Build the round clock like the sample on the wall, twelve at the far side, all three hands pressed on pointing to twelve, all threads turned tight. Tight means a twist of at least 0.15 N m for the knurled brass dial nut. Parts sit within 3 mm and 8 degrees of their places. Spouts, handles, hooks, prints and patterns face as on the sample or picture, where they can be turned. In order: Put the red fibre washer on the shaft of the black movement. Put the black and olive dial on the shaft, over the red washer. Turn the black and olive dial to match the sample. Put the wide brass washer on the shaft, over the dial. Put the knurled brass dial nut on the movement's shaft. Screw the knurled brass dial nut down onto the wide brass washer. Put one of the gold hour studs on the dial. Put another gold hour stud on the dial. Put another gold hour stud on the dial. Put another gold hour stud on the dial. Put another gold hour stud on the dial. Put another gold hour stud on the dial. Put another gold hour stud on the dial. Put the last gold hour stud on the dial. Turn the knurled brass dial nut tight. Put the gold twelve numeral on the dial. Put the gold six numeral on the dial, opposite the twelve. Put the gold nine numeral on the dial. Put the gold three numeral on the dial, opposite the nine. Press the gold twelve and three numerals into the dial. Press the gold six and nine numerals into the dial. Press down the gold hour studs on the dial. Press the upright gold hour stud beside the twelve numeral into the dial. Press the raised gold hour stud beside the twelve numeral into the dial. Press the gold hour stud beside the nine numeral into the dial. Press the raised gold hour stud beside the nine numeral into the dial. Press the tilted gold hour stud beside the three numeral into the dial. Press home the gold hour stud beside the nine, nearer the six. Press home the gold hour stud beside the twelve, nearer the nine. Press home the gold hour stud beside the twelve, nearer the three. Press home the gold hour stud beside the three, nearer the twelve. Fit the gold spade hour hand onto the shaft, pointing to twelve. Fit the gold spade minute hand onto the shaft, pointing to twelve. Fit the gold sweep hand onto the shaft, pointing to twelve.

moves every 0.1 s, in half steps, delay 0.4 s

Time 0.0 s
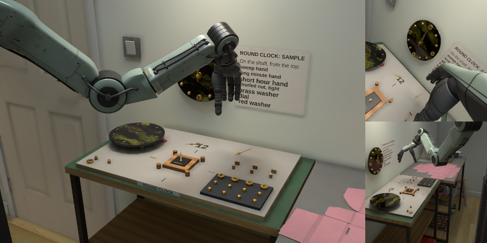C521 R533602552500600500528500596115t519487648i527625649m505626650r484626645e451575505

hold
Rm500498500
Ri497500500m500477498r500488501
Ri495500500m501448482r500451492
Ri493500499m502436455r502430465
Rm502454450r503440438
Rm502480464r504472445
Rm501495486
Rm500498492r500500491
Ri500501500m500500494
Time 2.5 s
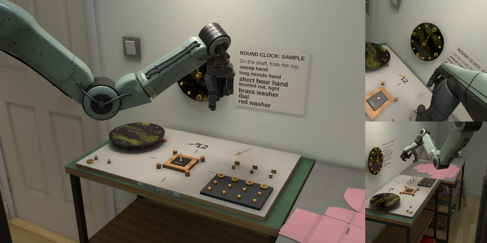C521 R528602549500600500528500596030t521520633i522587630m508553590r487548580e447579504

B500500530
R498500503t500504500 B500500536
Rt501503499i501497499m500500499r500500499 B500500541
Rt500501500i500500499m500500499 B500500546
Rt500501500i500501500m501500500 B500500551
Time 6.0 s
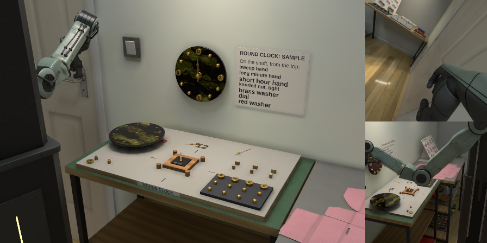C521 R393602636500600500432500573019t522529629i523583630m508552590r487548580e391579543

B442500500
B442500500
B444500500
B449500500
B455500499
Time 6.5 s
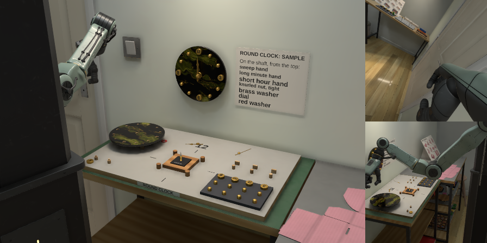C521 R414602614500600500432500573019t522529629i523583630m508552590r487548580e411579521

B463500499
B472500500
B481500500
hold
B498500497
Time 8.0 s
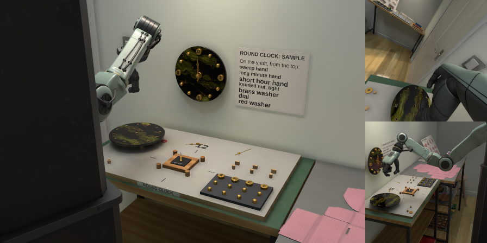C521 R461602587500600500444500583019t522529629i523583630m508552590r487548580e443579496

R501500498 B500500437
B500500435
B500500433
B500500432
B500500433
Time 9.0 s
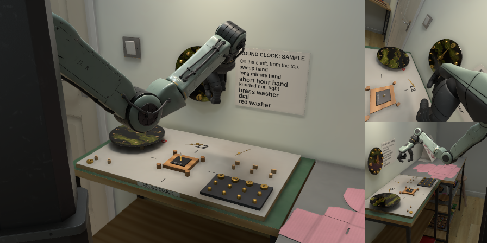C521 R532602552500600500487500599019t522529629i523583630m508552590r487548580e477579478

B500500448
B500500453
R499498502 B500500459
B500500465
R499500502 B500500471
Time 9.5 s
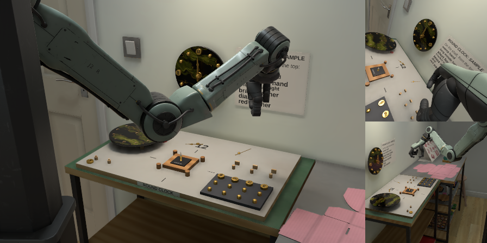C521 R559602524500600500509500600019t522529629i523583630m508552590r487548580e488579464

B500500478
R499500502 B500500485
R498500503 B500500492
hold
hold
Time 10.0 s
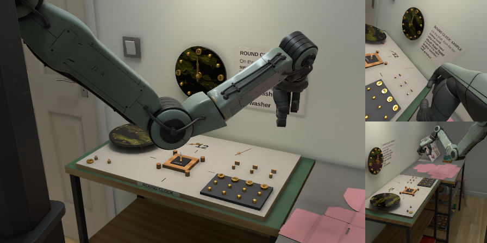C521 R571602507500600500521500598019t522529629i523583630m508552590r487548580e494579456

hold
R483504513500498500500t500496500i499504500
R464510530500494500500t500493501i499507501
R445518547500492500500t496490507i498509506
R432522557500490500500t496490512i498508510
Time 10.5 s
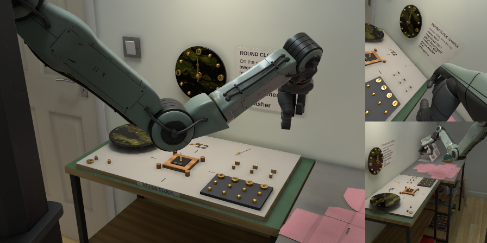C521 R572602505500600500523500597019t522529629i523583630m508552590r487548580e494579455

R424524562500490500500t498489515i498510515
R421522563500490500500t500492512i499511513
R420524565500488500500t503493508i500508508
R423524564502488501500t502496503i500504503
R423524564501490503500t501498501
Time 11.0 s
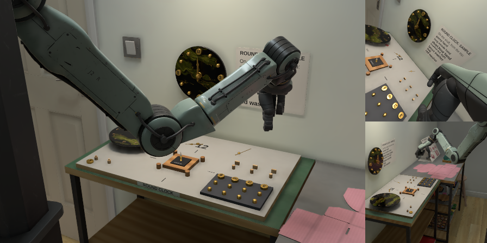C521 R557607518500600500515500599040t519516641i520597642m508552590r487548580e484586460

R423524564499490502500t499497500i500501500
R423524564500488500500
R423522564502488501500t499498500
R423524564502490501500
R423524564502490501500
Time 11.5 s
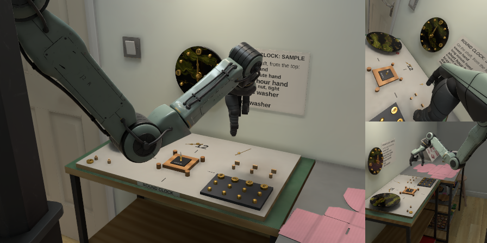C521 R535613535500600499505501600051t521508648i519605650m508552590r487548580e472592465

R420524565502488501500
R423522564502488501500
R423524564500490500500
R423524564500490500500
R421524563502488501500
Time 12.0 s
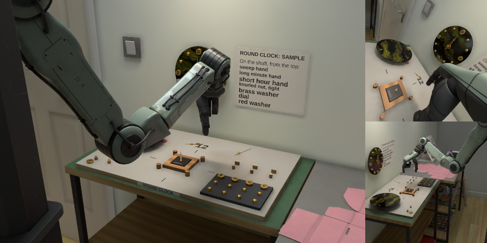C521 R514620553500600500494500600053t519507648i520606650m508552590r487548580e462595470

R423524564503488499500
R423522564503490499500
R423522564502490501500
R423524564502488501500
R423524564502488501500
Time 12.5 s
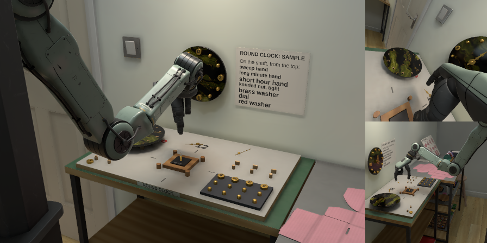C521 R490627573500600499483501599053t519507648i520606650m508552590r487548580e454595476

R422522566502490501500
R425522565502490501500
R434520557503490499500
R446520545503492499500
R467518529
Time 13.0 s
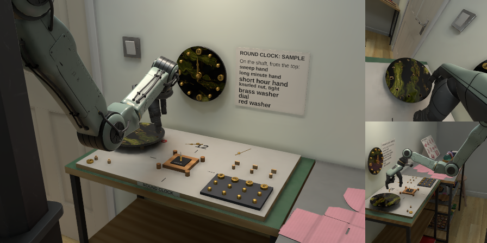C521 R471633589500600499474501596053t519507648i520606650m508552590r487548580e449592484

R486518512502498501500
R496510502
hold
R500498500500500500500
hold
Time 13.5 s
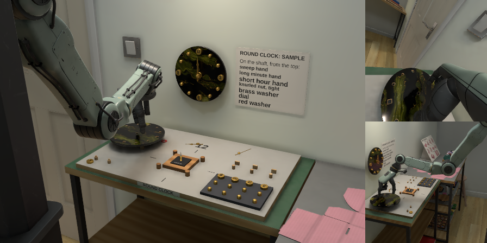C521 R459639599500600500468500595053t519507648i520606650m508552590r487548580e445589491

R499500502
R497502505
R492504509502500501500
R487508514504500500500
R487512514
R492514509502500501500
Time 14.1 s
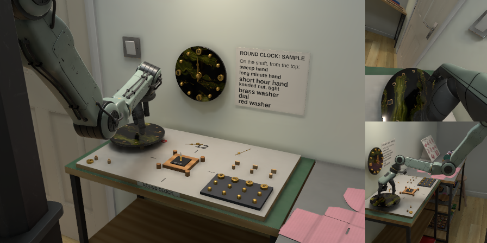C521 R458639599500600500468500595053t519507648i520606650m508552590r487548580e445589491

R497514505
R500512500
R500508500
hold
hold
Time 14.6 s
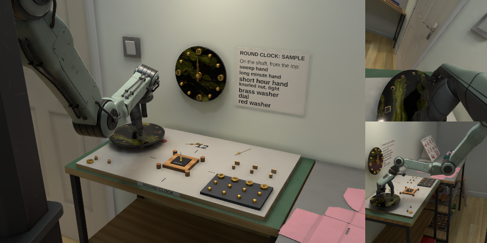C521 R456642602499600502468498595053t519507648i520606650m508552590r487548580e445589492

hold
R501502498
R501504498
hold
R500504500
hold
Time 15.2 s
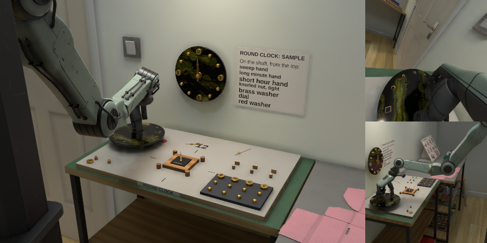C521 R456644602499600502468498595053t520507648i520606650m508552590r487548580e444589492

hold
R498504496500500500500
R494504494498500499500
R491504492
R488504488
R488504486t501499501
R488504486500500500500
R488504486
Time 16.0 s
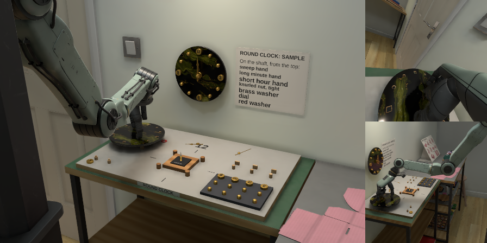C521 R455644601500600501468499595053t518507648i520606650m508552590r487548580e444589492

R486504487t502499500
R490504489
R493504491t503500500
R496498495
R497492498
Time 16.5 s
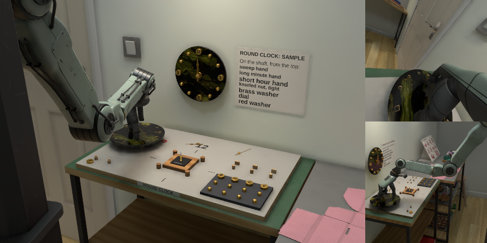C521 R452644598500600500468500595053t518507649i520606650m508552590r487548580e442592489

R500492500
Rt499500499
hold
Rt499500500
R502498501t500502500i500498500
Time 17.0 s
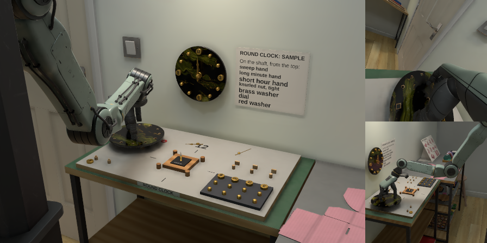C521 R451643597500600500468500595054t521506649i520606650m508552590r487548580e441592487

R505488503t500505499i500494497
R515478506t500508494i500491492
R538480515t501510487i501490487
R559492523t502511482i502491484
R570498527502500501500t501508486i502491489
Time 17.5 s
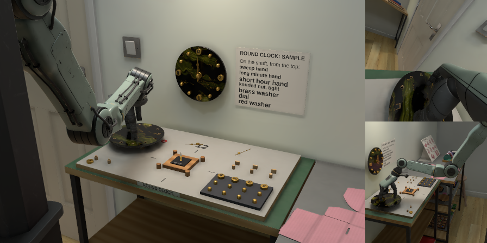C521 R451642597500600501468499595050t520509648i520603649m508552590r487548580e442592488

R572500528t501508492i502491494
R572500528t500507498i500497499
R570498527503500499500t500502500i500497500
R570502527
R567506528503500499500t501500500i500498500
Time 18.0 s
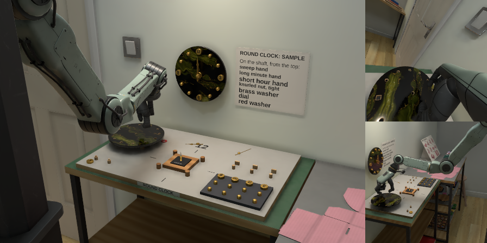C521 R469639604499600501468499595024t522525629i522585630m508552590r487548580e450585496

R547522518t500500499
R524536510t501504499i501496499m500500498r500501498
R510534503t500501500i500500499m500500499r500501500
R502522501t500502500i500498499r500500499
Ri500502500m500500501r500500501
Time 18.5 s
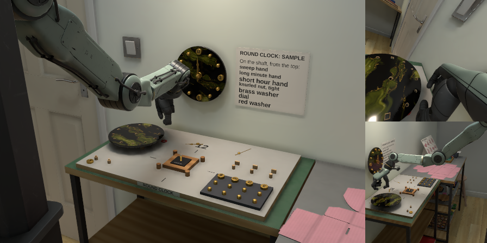C521 R484642610499600502467497594021t522527629i523583631m508552590r487548580e461572506

hold
R500500500
hold
R500502500
R500506500
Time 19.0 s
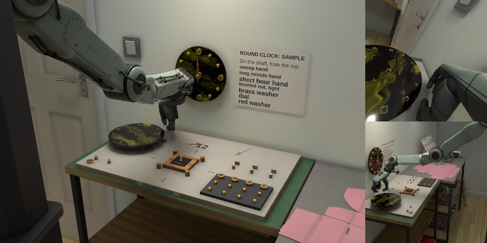C521 R485647611499600503467497595019t522530628i523583630m508552590r487549580e463570508

R498514499
R497520498
R495524497
R491516495
R489508496
R487502495
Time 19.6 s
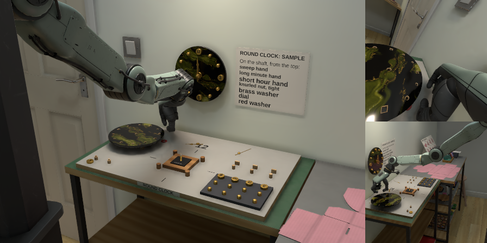C521 R485650611499600503468497595019t522530628i523583630m508552590r487549580e463569509

R486498496
R482500494
R482500494
R484500495
R487500495i499500501
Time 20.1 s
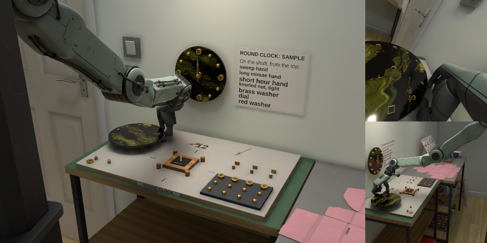C521 R482652610500600503468497595019t522530628i523583630m508552590r487549580e461572507

R490500497
R495500497
R500498500t500500501
R507496500
R512492495i500500499
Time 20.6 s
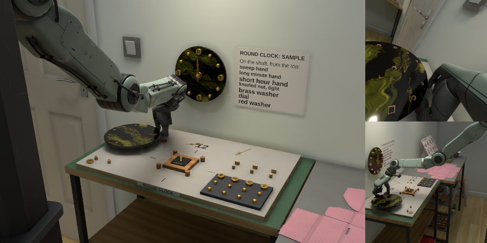C521 R478652608500600503468497595019t522530628i523583631m508552590r487549580e458576504

R514490488
R512490479
R509488477t500500499
R507490481
R505494487
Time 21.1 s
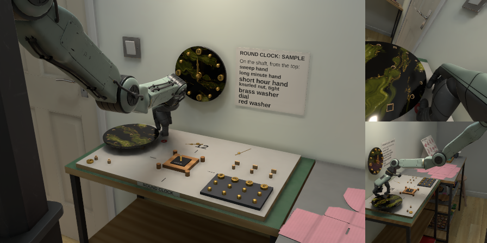C521 R480651607499600503468497595019t522530629i523583630m508552590r487549580e458577502

R502498492
hold
hold
hold
R500508500500502500500
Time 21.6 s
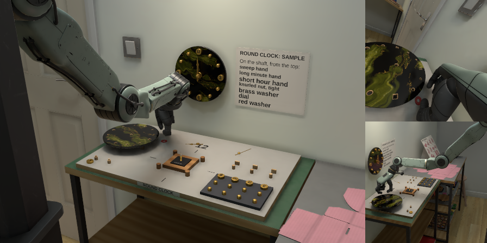C521 R482649603499600503468497595019t522530628i523583630m508552590r487549580e458581498

R500520500500506500500
R501528498500508500500
R501530498500506500500
R500530500500504500500
R502524501
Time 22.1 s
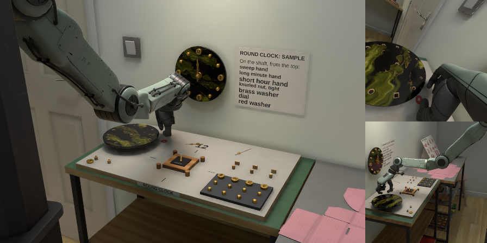C521 R482651602499600503469497595019t522530628i523583630m508552590r487549580e458581498

R500516500
R500508500
hold
hold
R500502500
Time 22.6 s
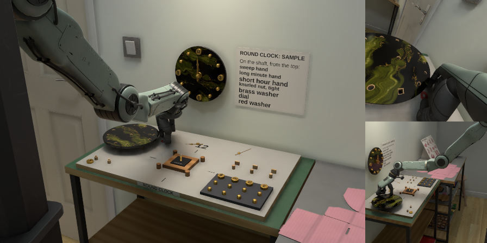C521 R482658602499600503473497596019t522530628i523583630m508552590r487549580e458580499

R500506500
hold
hold
Rt500501501i500499501
Rt500504501i500496501
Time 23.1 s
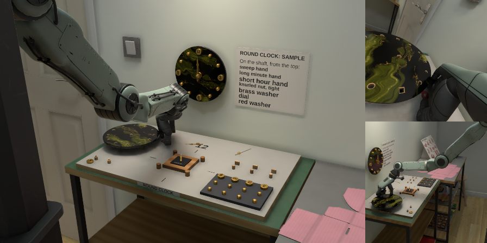C521 R482659602499600503473497596019t522530628i523583630m508552590r487549580e458580499

hold
Rt500504500i501495500
Ri501494500
Rt500502500
Rt500502500i500495500
Rt500503500i500495500
Rt500503500i501495500
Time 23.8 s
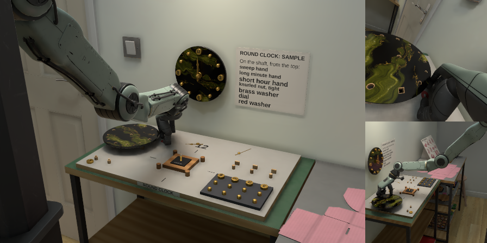C521 R482658603499600503473497596013t522533629i523578631m508552590r487549580e458580499

Rt500504500i501495500
Rt500499500i500498500
Rt500501499i500498499m500500499r500500499
Rt500503497i500496497m500500496r500500496
R499504497t501503498
